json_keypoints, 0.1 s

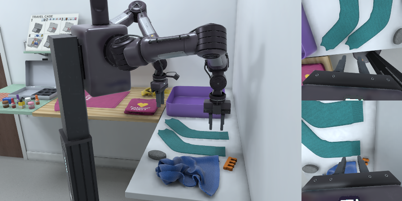R 446 -279 123, 0 0 -100, 76 -65 0, 35. L 337 30 161, 0 0 -100, -77 -63 0, 35. Base. Camera -286 -1146 645, 41 85 -33, 89 -45 -4
{"right": {"points": [446.5, -278.7, 242.7, 425.2, -261.1, 122.7, 467.4, -296.8, 122.7]}, "left": {"points": [337.3, 29.5, 280.8, 315.8, 12.4, 160.7, 358.7, 47.4, 160.8]}, "base": [0.0, 0.0, 0.000]}

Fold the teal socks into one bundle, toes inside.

{"right": {"points": [454.2, -282.2, 237.7, 433.6, -264.6, 117.8, 474.6, -299.6, 117.7]}, "left": {"points": [342.9, 22.5, 259.7, 328.7, 0.1, 139.6, 357.3, 45.8, 139.8]}}
